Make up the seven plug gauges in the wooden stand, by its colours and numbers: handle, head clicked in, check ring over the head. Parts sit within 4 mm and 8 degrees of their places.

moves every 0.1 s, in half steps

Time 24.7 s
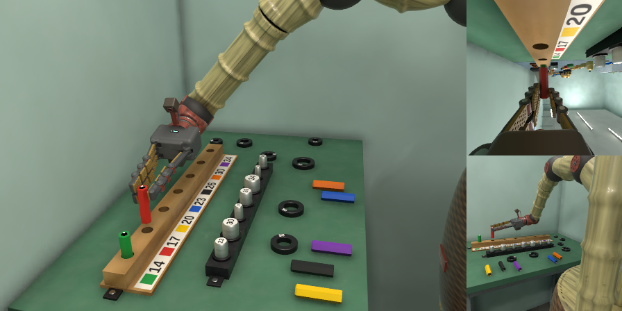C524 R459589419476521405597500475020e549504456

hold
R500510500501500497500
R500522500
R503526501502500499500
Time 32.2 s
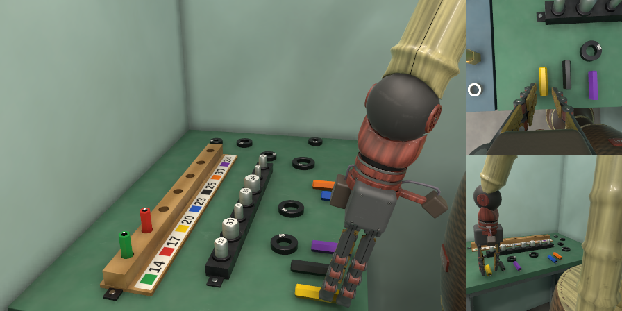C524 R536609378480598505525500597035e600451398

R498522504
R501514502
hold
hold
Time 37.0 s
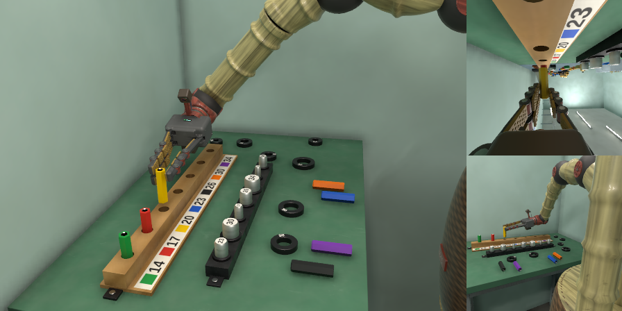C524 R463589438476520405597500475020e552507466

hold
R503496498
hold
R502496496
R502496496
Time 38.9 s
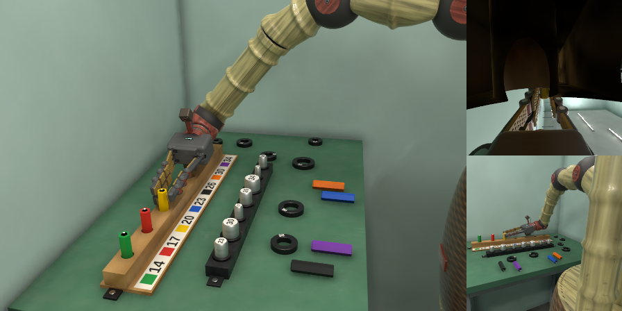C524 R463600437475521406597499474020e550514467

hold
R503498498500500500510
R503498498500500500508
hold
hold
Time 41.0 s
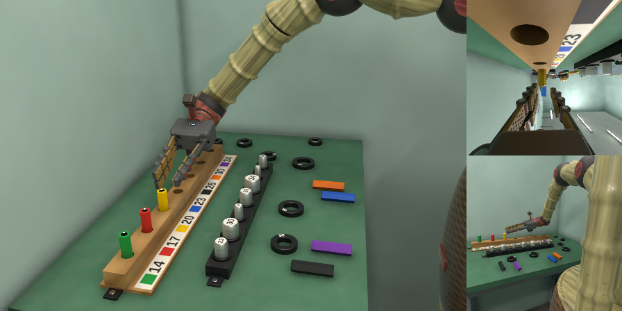C524 R467593441477524406597502476029e553507468

R566492504527476515500
R566500504529474515500
R567502505529474515500
R568502507529474515500
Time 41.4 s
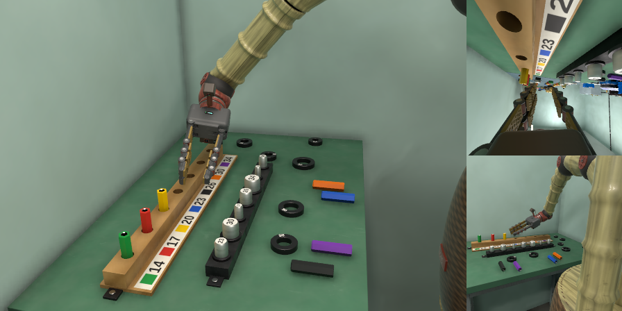C524 R480592443488541409599516494035e558495467

R570502506529474515500
R567502505530474517500
R567502505530474517500
R567502505529474515500
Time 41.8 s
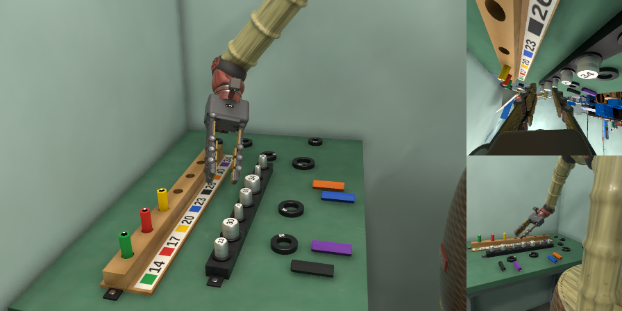C524 R494594444497557418595527515035e565483463

R567500505529474515500
R568502507529474515500
R568500507529476515500
R567500505529476515500
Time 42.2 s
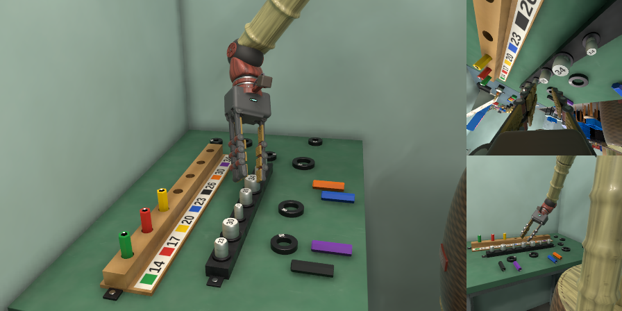C524 R508594446502573431587532537035e573471457

R566500506529474515500
R566502506529474515500
R566502506529476515500
R567500508529476515500
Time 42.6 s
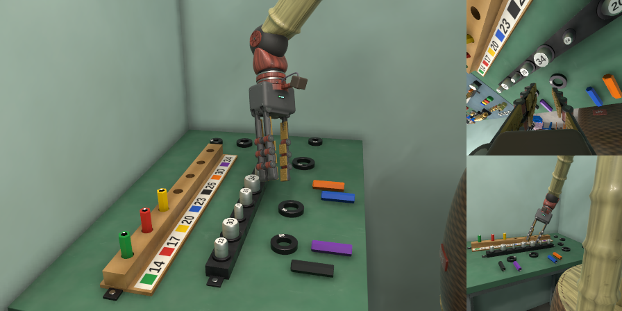C524 R521595447503586448575533558035e584460450

R567498508529476515500
R565498509529476515500
R566500506529476515500
R566500506529476515500
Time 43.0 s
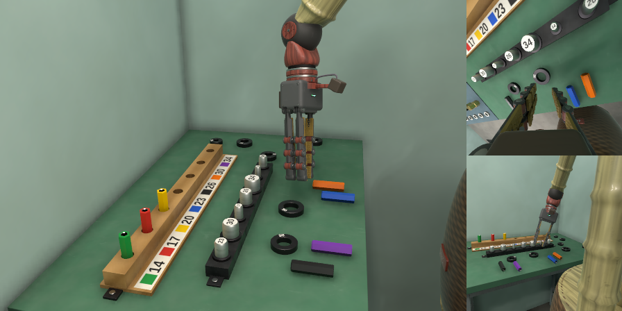C524 R534596449499594467560527575035e597451441

R566500506527476515500
R565498509527476515500
R567500508528476514500
R567500508529476515500
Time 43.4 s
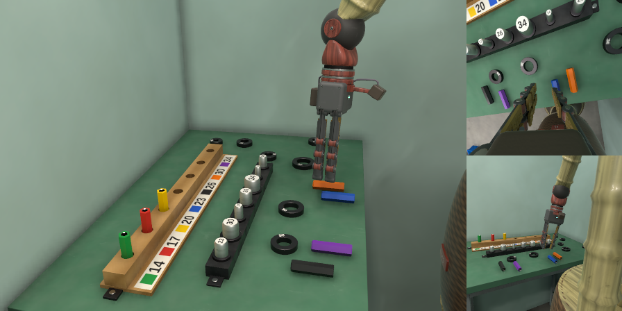C524 R548597451492599486543517589035e611445434

R566502506529476515500
R561502507527478515500
R548514507522482511500
R530522508516488507500
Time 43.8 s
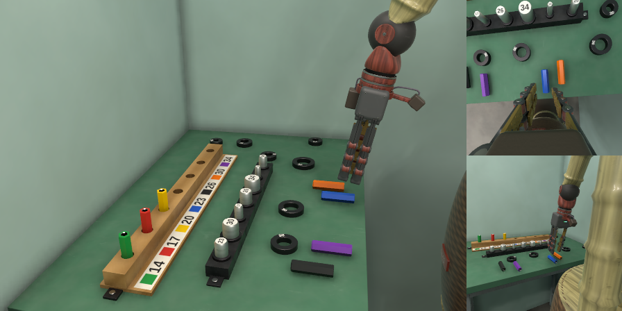C524 R560598452482598502528503596035e624443427

R515520506509494504500
hold
hold
hold
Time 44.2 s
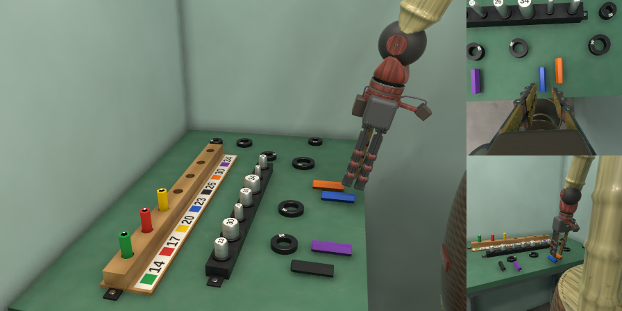C524 R561601452480598506525500597035e623443427

R503498501
hold
R501500502
hold
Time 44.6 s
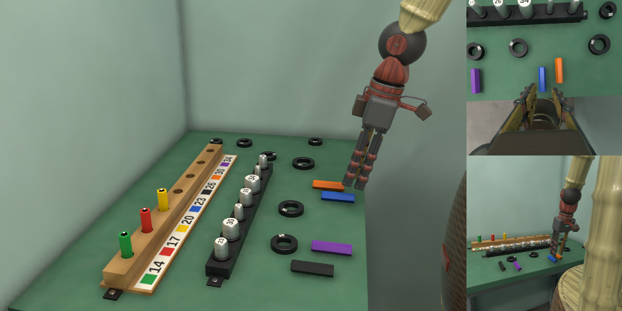C524 R561601453480598506525500597035e623443427

hold
hold
R499514498
R496530498
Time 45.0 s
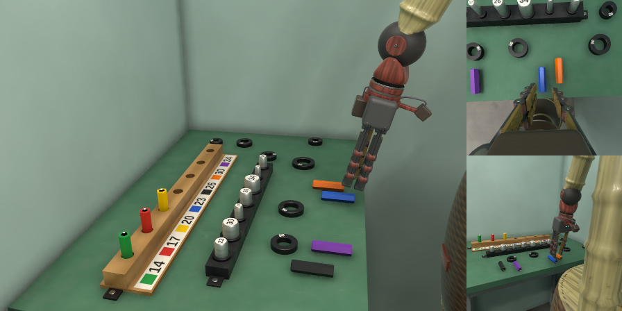C524 R561602452480598506525500597035e622444428

R495536498500498500500
R495530498500498500479
R497526499e468516513
R500522500e472516511
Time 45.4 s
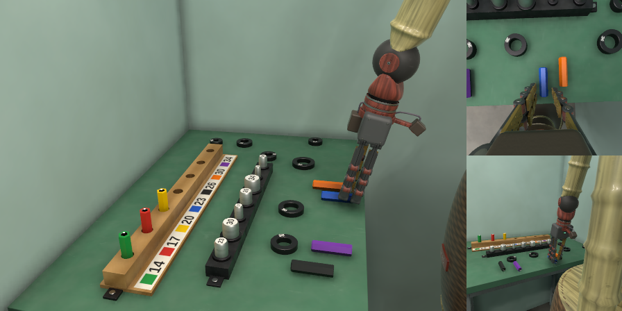C524 R560610452480598505525500597035e614448431

R499512503e483512507
Re493506504
hold
hold
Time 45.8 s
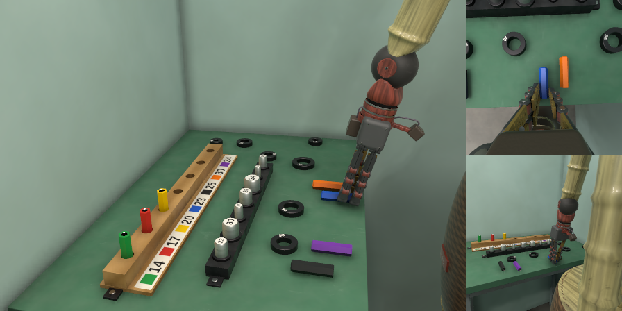C524 R559612452480598505525500597020e613449432

hold
R502498499500500500493
R502498499500500500504
hold
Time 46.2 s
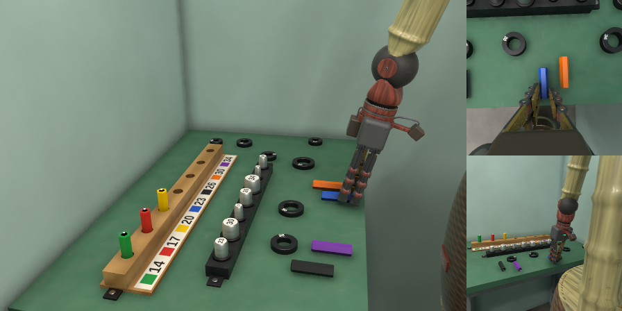C524 R559612452480598505525500597020e613449432

hold
R496464500497502499500
R489430501492506498500
R471416502484512493500
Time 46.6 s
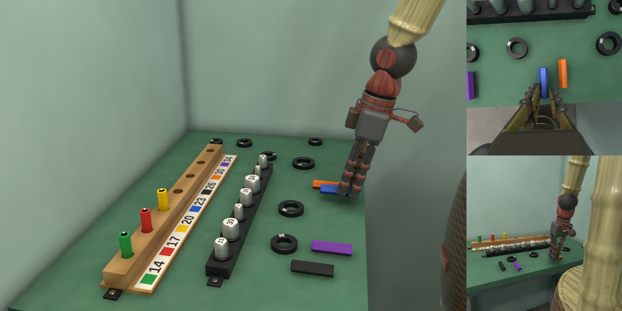C524 R558605452481598504526502596020e617445430

R455428502476518486500
R440450504472522484500
R434470505470524483500
R437480503470524483500
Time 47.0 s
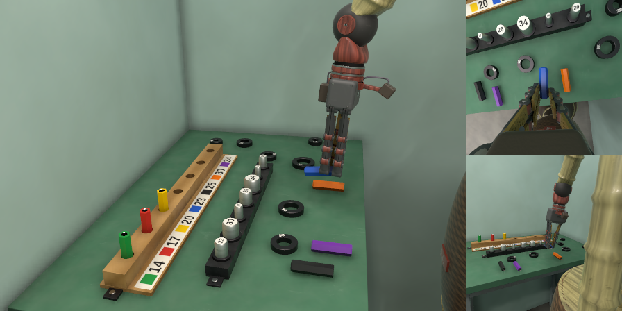C524 R547595452491599488541514590020e612444433

R442482503471524485500
R444482502472524486500
R442484503472524486500
R442484503471524485500
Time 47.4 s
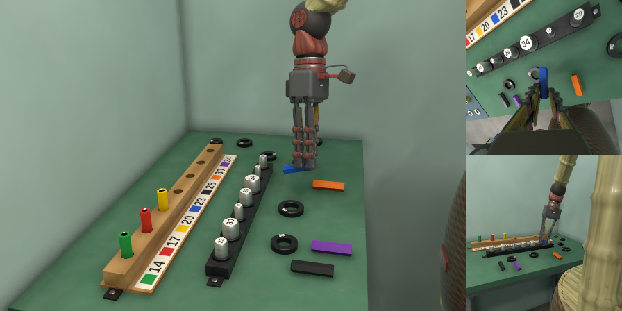C524 R535591453499595469558526577020e599450442

R440484504471524485500
R439484502471524485500
R441484501471524485500
R443484500471524485500
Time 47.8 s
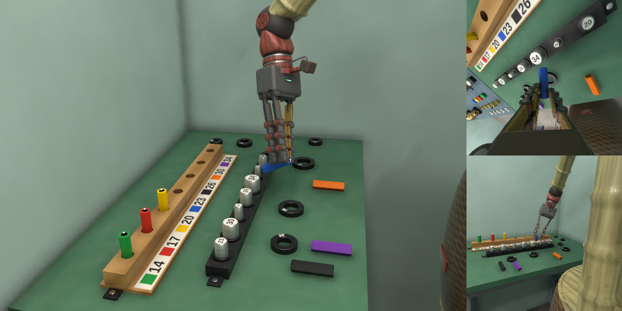C524 R522589453504586449573532560020e587458451

R441482501471524485500
R441482501471524485500
R441484501471524485500
R441484501471524485500
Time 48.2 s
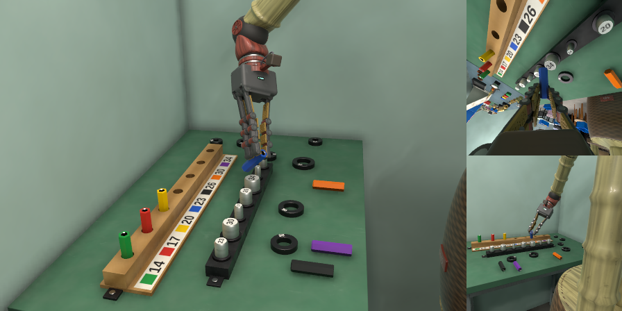C524 R509585454504573432586533540020e577468459

R441484501471524485500
R441482501471524485500
R441482501471524485500
R441482501471524485500
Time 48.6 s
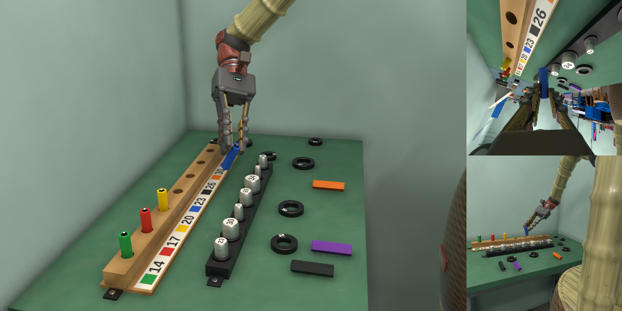C524 R496582455499558418594527519020e569480466

R440484500471526485500
R438482501472526484500
R438482501472526484500
R441484501471524485500
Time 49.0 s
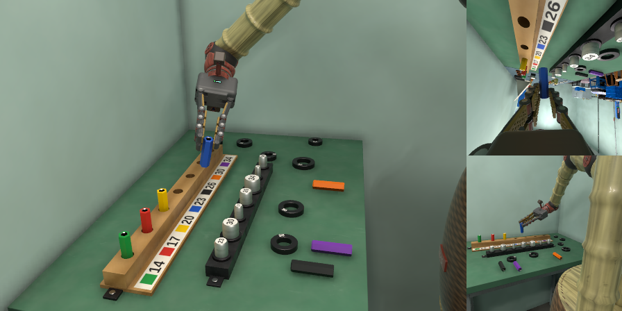C524 R483579455491541409599517498020e563491471

R441490501471524485500
R441506501471524485500
R445524501474524487500
R462546498483518491500
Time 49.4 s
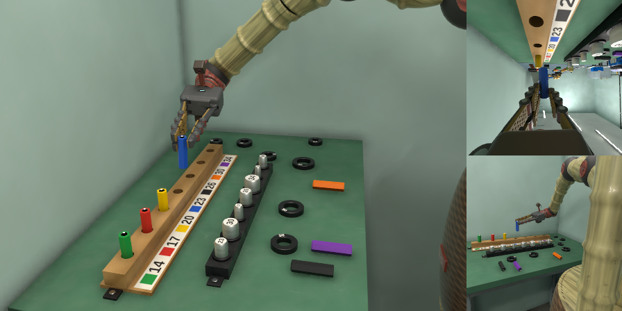C524 R471580456480524405598504480020e557504475

R483552498491510496500
R496538498
R501518497500502500500
hold
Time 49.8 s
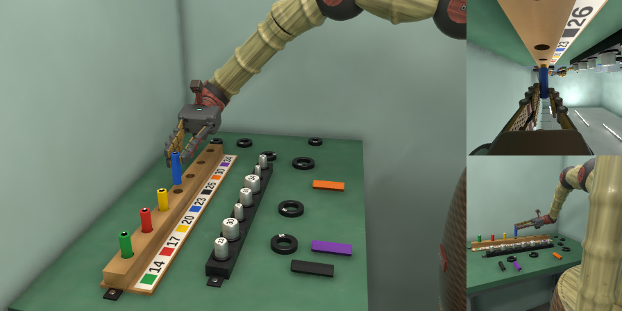C524 R468589456476520405597501476020e555511476

R502500496
hold
hold
hold
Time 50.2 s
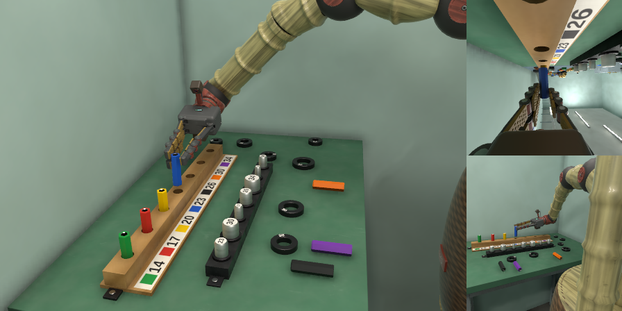C524 R468589456476520405597501476020e555511476

hold
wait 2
R502494496
hold
R502494496
